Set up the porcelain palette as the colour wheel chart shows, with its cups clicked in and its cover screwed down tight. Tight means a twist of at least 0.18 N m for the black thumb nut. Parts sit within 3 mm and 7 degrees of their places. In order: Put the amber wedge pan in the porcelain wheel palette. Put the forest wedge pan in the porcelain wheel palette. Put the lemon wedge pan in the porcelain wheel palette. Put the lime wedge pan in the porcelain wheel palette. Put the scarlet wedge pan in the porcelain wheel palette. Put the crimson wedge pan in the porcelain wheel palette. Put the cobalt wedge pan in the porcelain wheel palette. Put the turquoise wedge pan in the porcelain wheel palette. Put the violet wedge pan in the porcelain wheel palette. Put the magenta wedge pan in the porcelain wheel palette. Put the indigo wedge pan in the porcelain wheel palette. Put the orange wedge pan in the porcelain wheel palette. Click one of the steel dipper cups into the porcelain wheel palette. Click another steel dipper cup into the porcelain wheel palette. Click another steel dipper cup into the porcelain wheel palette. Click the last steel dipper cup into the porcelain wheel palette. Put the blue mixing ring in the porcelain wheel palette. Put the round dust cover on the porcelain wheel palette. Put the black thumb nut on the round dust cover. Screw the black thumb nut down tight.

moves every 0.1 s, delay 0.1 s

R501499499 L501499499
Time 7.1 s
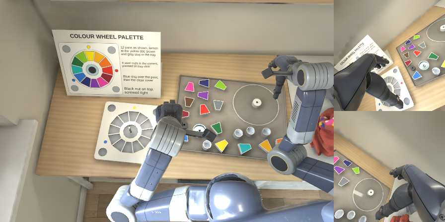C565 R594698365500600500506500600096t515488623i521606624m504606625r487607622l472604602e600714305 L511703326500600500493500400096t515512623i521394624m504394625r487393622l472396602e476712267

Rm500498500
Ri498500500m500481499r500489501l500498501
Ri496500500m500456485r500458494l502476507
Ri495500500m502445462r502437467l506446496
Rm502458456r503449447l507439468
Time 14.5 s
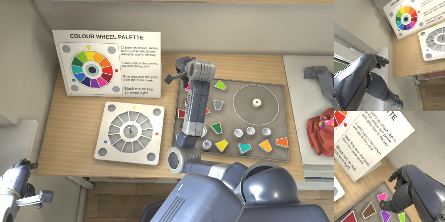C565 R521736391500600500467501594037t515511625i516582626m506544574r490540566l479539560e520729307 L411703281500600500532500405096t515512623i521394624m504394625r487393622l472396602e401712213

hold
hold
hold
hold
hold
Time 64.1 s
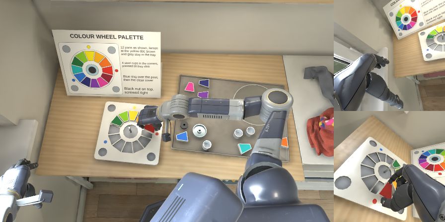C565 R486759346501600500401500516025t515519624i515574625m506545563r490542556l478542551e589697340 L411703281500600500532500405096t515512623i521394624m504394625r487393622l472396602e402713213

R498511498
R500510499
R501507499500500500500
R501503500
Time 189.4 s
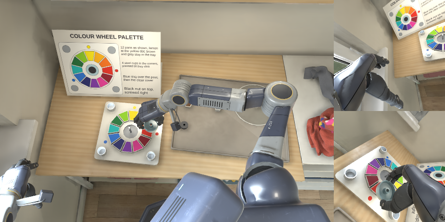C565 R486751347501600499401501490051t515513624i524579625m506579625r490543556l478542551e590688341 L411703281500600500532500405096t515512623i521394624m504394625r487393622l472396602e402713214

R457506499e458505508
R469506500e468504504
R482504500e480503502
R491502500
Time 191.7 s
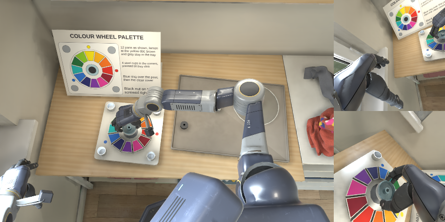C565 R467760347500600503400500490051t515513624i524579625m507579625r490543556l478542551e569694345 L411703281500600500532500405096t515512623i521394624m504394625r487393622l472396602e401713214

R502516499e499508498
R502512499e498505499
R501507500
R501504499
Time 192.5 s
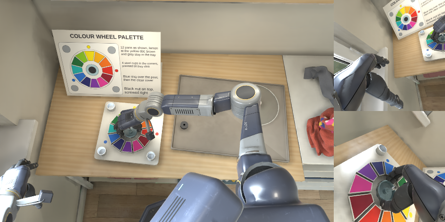C565 R467768347499600503400500490051t515513624i524579625m507579625r490543556l478542551e568697344 L411703281500600500532500405096t515512623i521394624m504394625r487393622l472396602e401713214

R501500500t500504500i500498500m500498500
Rt500499500i500501500m500501500
Rt500498500i500502500m501502500
Rt500497500i500503500m500503500
R501500499m500503500
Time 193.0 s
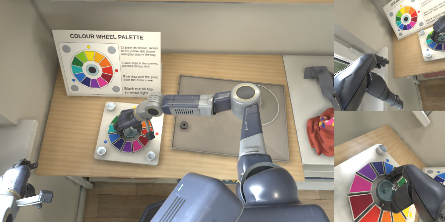C565 R467768347499600503400500490056t515510624i524581625m507581625r490543556l478542551e568697344 L411703281500600500532500405096t515512623i521394624m504394625r487393622l472396602e401713214

Rm500503500
R501499499m500503500
R501491499m500504500
R500480499
R501469499i500501500m500501500r500498502l500499501
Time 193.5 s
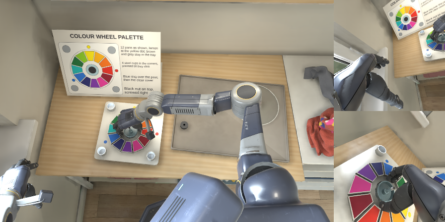C565 R467764346499600503400500490059t515509624i525582625m506584625r490543556l478542551e568695345 L411703281500600500532500405096t515512623i521394624m504394625r487393622l472396602e401713214

R501464500t500501500i499501500m500499500r500498506l500498505e504481503
R503473500r500500505l500498504e504485502
R506485501t500505500i499495500m500496500r500499508l501498508e504491501
R515494503t500505500m500495500l501499505e513498499
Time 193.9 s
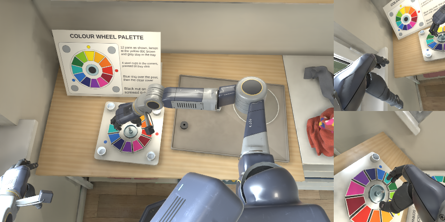C565 R468753347499600503400500490057t515511624i524582625m506583625r490541562l478539556e570689346 L411703281500600500533500405096t515512623i521394624m504394625r487393622l472396602e402713214

R526498506t500505500i500495500m500495500e523500497
R539500508t500502500i500499500m500499500e536503493
R550500511t500506500i500497500m500497500r500500499l500501499e544503489
R557500513t500501500i500499500m500499500r499500500l500501500e548505484
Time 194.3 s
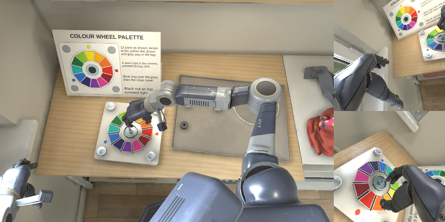C565 R483752351499600503400499490047t515516624i523577625m506579625r490540566l479539559e585689343 L411703281500600500532500405096t515512623i521394624m504394625r487393622l472396602e402713214

R561500514499500500500t500506500i500496500m500496500r500501499l500500499e551507478
R563499514t500499500i500501500m500499500r500500501l500500501e549506474
R563499514m500501500e544504472
R563500514m500501500e539506470
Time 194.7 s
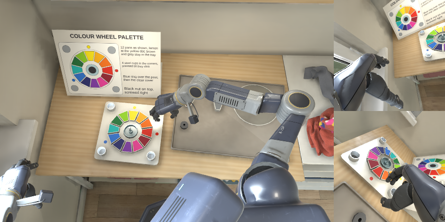C565 R510752357499600502400499490044t515518624i523576625m506577625r490540566l478539559e607691331 L411703281500600500532500405096t515512623i521394624m504394625r487393622l472396602e402713214

R563500515499500499500m500501500e534505470
R562500515e529503471
R562500515e524502473
R563500515e520502475
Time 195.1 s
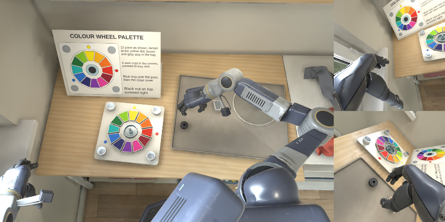C565 R537752364499600502400499490046t515517624i523577625m506577625r490540566l478539560e621693318 L411703281500600500532500405096t515512623i521394624m504394625r487393622l472396602e401713214

R563499514e516501478
R562499514499499499500e512499482
R562500515e508498488
R562501515e506498491
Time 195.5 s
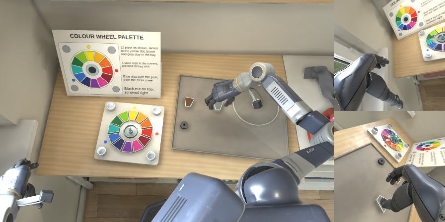C565 R565752370499600501401499490046t515517624i523577625m506577625r490540566l478539560e627694309 L411702281500600500532500405096t515512623i521394624m504394625r487393622l472396602e402713214

R562502514e504498494
R560508514
R557516513499500499500
R547521511e492506510
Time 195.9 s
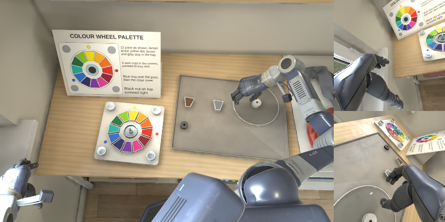C565 R591756376499600500401499490046t515517624i523577625m506577625r490540566l478539560e627695308 L411702281500600500532500405096t515512623i521394624m504394625r487393622l472396602e401713214

R537521509e492503510
R524516505
R513509502
R505503501
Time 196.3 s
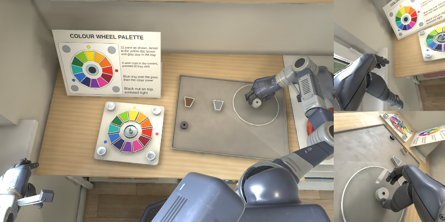C565 R602763379499600500401499490046t515517624i523577625m506577625r490540566l478539560e625696311 L411703282500600500532500405096t515512623i521394624m504394625r487393622l472396602e401713214

hold
R500500499
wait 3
R499499499
hold
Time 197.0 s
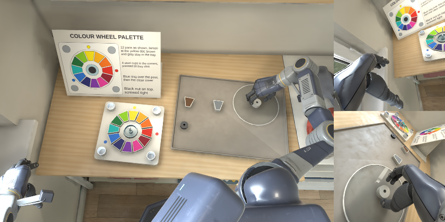C565 R603763379500600500401500490046t515517624i523577625m506577625r490540566l478539560e624697312 L411702281500600500532500405096t515512623i521394624m504394625r487393622l472396602e401713214

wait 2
R500500499
R501502499
R502507499
R501510499t500504500i500496500m500496500
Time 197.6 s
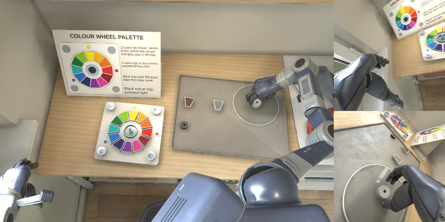C565 R603764379500600500401500490046t515517624i523577625m506577625r490540566l478539560e624697312 L411702281500600500532500405096t515512623i521394624m504394625r487393622l472396602e401713214

R500510500t500505500i500490500m500489500
R500507500t500505500i500490500m500490500
R500503499t500505500i500495500m500495500
R500501499t500504500i500498500m500502500
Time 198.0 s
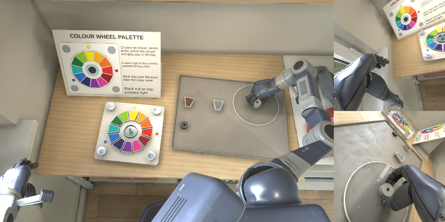C565 R603768379500600500401500490032t515521624i524568625m506568625r490540566l478539560e623699313 L411703281500600500532500405096t515512623i521394624m504394625r487393622l472396602e401713214

Rt500501500
Rt501505499i500496499m500496499r500500499l500500499
Rt501510497i499494498m500492498r500500497l501500497
Rt501512497i499493498m500492498
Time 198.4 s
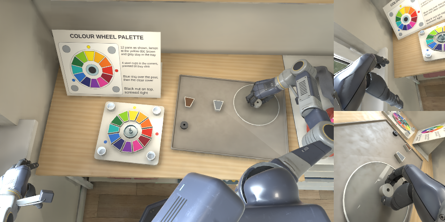C565 R603768379500600500401500490030t515523624i524567625m506568625r490540566l478539559e623699313 L411702281500600500532500405096t515512623i521394624m504394625r487393622l472396602e401713214

Rt501513497r500500497
Rt501515497i499493499m499494498r500500497l501500498
Ri499492499m499493498r500500497l500500498
Ri499492498r500500497l500500498
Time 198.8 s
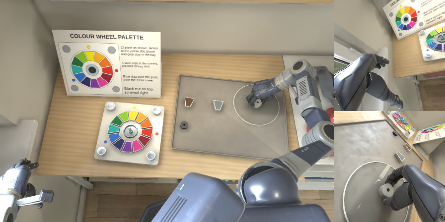C565 R603769379500600500401500490028t515524624i523567625m506567625r490540561l479539555e623699313 L411702281500600500532500405096t515512623i521394624m504394625r487393622l472396602e401713214

Rm500493498r500500497l500500498
R500498499
R500490499t502515496r500501498l500501498
R498480499
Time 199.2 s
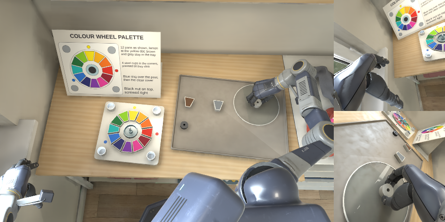C565 R603767379500600500401500490028t515524624i523566625m506566625r491540559l479540553e623699313 L411703282500600500532500405096t515512623i521394624m504394625r487393622l472396602e401713214

R491468497e508485494
R482462494t501516496i499491498r499501499l500501499e510482491
R471467492t501519495i499490497m500492497e509484490
R460477490t502521495i499489497m500491497r499501499l500501499e506491493
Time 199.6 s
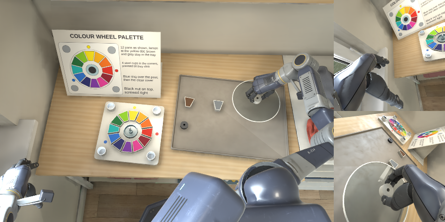C565 R596753378500600500401500490027t515524624i524567625m506566625r490541557l478541552e627692309 L411702281500600500532500405096t515512623i521394624m504394625r487393622l472396602e402713214

R450488488t502522494i498488497m500490497r500501499e503498495
R444495486m500490496e500502499
R440499485r500502499e498503502
R439499484e495502508
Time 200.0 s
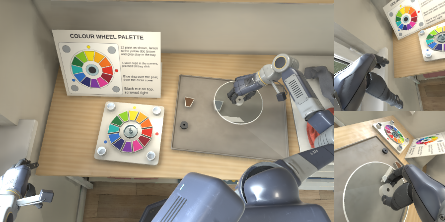C565 R572751372501600500401501490027t515525624i523566625m506566625r490542556l478542551e627692309 L411703281500600500532500405096t515512623i521394624m504394625r487393622l472396602e402713214

R440499484e492500513
R440499485e489499517
R440499485e486500520
R440499485e482501523
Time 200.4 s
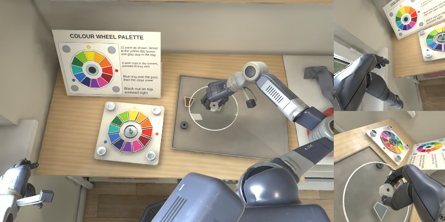C565 R549751367501600500401501490027t515525624i523566625m506566625r490543556l478542551e624692314 L411702281500600500532500405096t515512623i521394624m504394625r487393622l472396602e401713214

R440499485e478500526
R440499485e474498528
R440499485e469496530
R440498485e467494529
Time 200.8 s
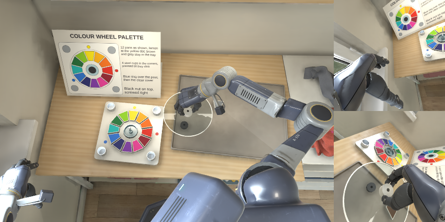C565 R522751360501600500401501490027t515525624i523566625m506566625r490543556l478542551e615691325 L411703281500600500532500405096t515512623i521394624m504394625r487393622l472396602e402713214

R441498485e462496528
R441499485e456496527
R441500485e454496524
R441500485e450496521
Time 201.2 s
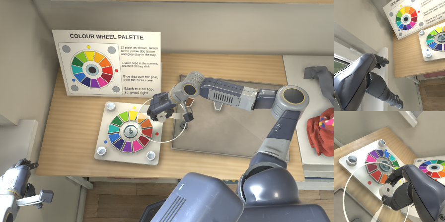C565 R493751353501600499401501489027t515525624i523566625m506566625r490543556l478542551e592688340 L411703281500600500532500405096t515512623i521394624m504394625r487393622l472396602e402713214

R445501486e451499516
R451503488e455500511
R461505490e462500507
R472505493e473503503
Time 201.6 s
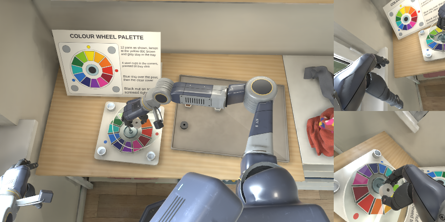C565 R471752348501600500401501489027t515525624i523566625m506566625r490543556l478542551e573688346 L411703281500600500533500405096t515512623i521394624m504394625r487393622l472396602e401713214

R485503496
R494501498
R499500499
hold
